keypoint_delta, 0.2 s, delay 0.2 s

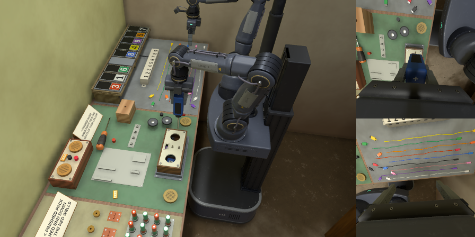R 87 798 1381, 0 100 0, 17 0 99, 110. L 16 803 869, 0 100 0, 99 0 -14, 42. Base. Camera 1890, 1 72 69, 100 -2 0

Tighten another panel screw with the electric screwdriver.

R500500500 L528500495491500501510500500 B500500500
